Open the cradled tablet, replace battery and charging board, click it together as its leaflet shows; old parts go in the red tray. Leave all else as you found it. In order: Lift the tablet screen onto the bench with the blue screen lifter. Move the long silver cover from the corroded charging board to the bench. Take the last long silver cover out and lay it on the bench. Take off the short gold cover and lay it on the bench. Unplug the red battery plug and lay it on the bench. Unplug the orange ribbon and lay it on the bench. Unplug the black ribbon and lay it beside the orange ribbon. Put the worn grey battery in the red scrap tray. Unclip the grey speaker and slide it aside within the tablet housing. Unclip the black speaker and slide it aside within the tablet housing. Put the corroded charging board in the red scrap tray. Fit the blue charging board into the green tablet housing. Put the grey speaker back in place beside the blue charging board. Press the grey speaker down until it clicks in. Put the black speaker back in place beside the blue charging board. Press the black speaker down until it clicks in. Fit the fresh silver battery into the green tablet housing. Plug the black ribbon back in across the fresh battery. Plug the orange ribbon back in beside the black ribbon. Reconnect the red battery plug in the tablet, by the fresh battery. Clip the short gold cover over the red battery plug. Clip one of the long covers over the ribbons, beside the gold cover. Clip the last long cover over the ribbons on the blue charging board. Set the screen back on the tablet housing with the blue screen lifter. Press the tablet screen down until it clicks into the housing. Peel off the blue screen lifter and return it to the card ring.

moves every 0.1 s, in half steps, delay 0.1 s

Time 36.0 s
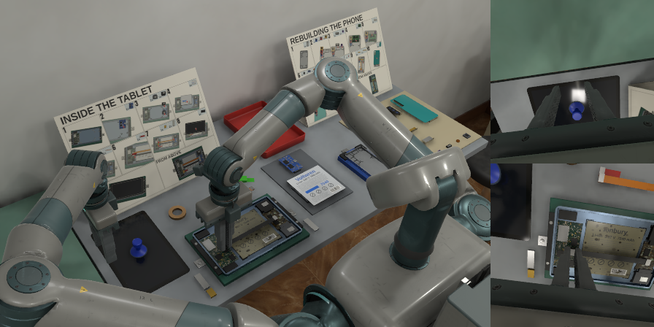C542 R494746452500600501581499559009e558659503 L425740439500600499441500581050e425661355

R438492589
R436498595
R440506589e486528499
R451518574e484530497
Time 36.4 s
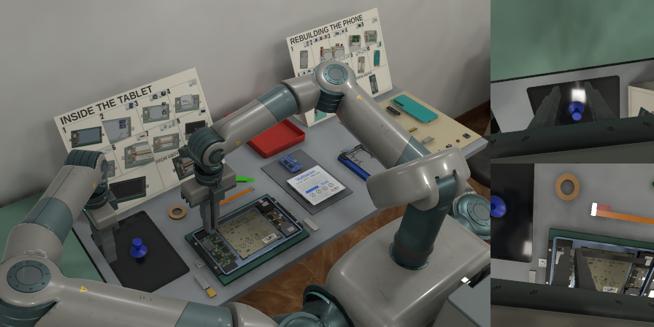C542 R484744466501600500581499559009e558663505 L424740440500600499441500581050e425661355

R466536551e484532497
R483550527
R494550510
R500534502
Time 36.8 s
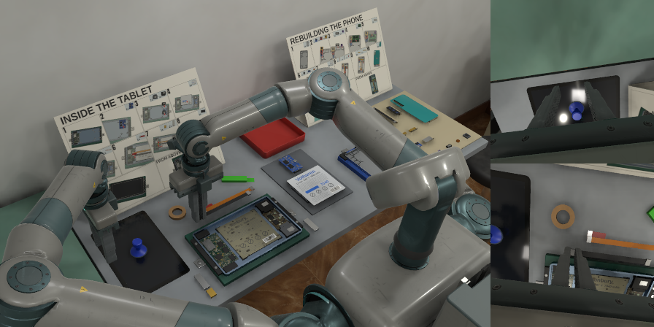C542 R477749476501600500581499559009e556667505 L424740440500600499441500581050e425661355

hold
hold
hold
R504498500
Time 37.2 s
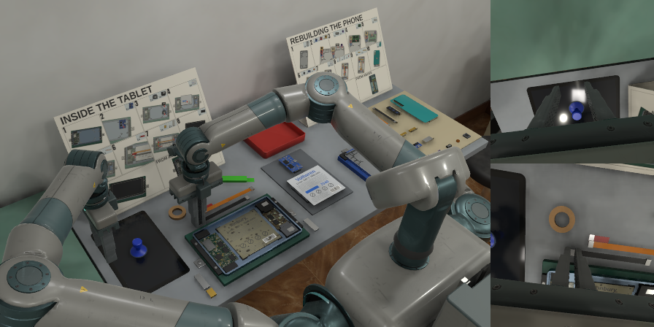C542 R477754476500600501581499559009e555670505 L425740440500600499441500581050e425661355

R504498500500500500515
hold
hold
hold
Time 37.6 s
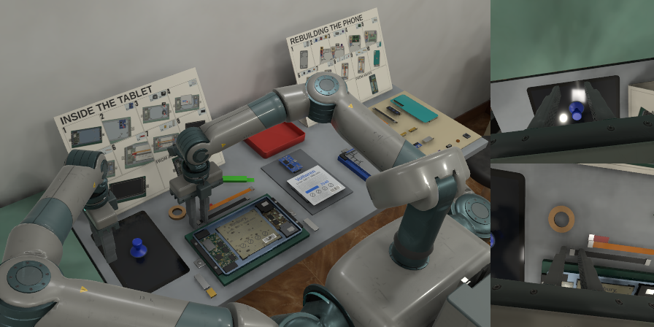C542 R477754476500600501581499559024e555670505 L425740440500600499441500581050e425661355

R502494500
R502474500
R502454498500502502500
R506448498500514502500
R514458495500526500500
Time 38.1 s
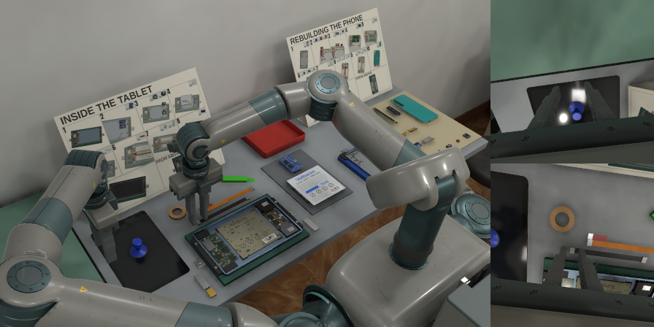C542 R477749476500600501581500558024e556668505 L424740440500600499441500581050e425661355

R524472493500538500500
R530480489500544500500
R537486488500546500500
R539490488498548500500
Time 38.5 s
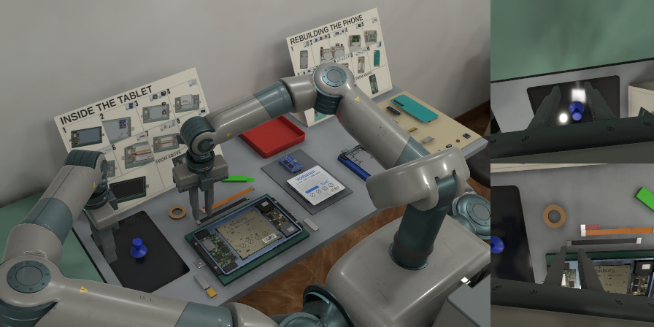C542 R480745475500600501592500540024e558664505 L424740440500600499441500581050e425661355

R541494488498548500500e522476507
R539496488500548500500
R539496486500548500500
R539496486500548500500
